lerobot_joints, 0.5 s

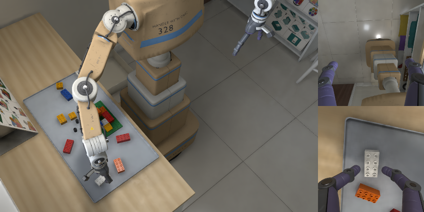R joints 64 59 -83 46 -68 2 -113, 354 -593 52, 0 0 -100, -99 -15 0, 41, tips 0 -29 146, 0 28 146. L joints 139 8 -112 84 -83 49 -111, 384 143 443, 0 0 -100, 0 -100 0, 126, tips 0 75 146, 0 -74 147. Torso joints 535. Base. Camera 878 -799 1458, -39 38 -84, 62 78 6
{"right_j1.pos": 63.6, "right_j2.pos": 59.1, "right_j3.pos": -83.1, "right_j4.pos": 45.8, "right_j5.pos": -68.4, "right_j6.pos": 1.8, "right_j7.pos": -112.8, "right_grip.pos": 32, "right_thumb_x.pos": 0.0, "right_thumb_y.pos": -28.6, "right_thumb_z.pos": 145.9, "right_index_x.pos": 0.0, "right_index_y.pos": 28.5, "right_index_z.pos": 146.4, "left_j1.pos": 139.1, "left_j2.pos": 8.4, "left_j3.pos": -112.3, "left_j4.pos": 84.2, "left_j5.pos": -83.3, "left_j6.pos": 48.6, "left_j7.pos": -111.1, "left_grip.pos": 100, "left_thumb_x.pos": 0.0, "left_thumb_y.pos": 74.6, "left_thumb_z.pos": 146.0, "left_index_x.pos": 0.0, "left_index_y.pos": -74.0, "left_index_z.pos": 146.5, "t1.pos": 535.3, "forward.pos": 0.0, "left.pos": 0.0, "turn_left.pos": 0.0}

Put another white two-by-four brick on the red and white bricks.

{"right_j1.pos": 63.6, "right_j2.pos": 59.6, "right_j3.pos": -81.9, "right_j4.pos": 46.3, "right_j5.pos": -69.2, "right_j6.pos": 1.0, "right_j7.pos": -113.0, "right_grip.pos": 32, "right_thumb_x.pos": 0.0, "right_thumb_y.pos": -29.3, "right_thumb_z.pos": 146.1, "right_index_x.pos": 0.0, "right_index_y.pos": 28.9, "right_index_z.pos": 146.6, "left_j1.pos": 139.6, "left_j2.pos": 8.1, "left_j3.pos": -112.6, "left_j4.pos": 83.6, "left_j5.pos": -83.7, "left_j6.pos": 49.1, "left_j7.pos": -111.7, "left_grip.pos": 100, "left_thumb_x.pos": 0.0, "left_thumb_y.pos": 74.6, "left_thumb_z.pos": 146.0, "left_index_x.pos": 0.0, "left_index_y.pos": -74.0, "left_index_z.pos": 146.5, "t1.pos": 529.3, "forward.pos": 0.0, "left.pos": 0.0, "turn_left.pos": 0.0}
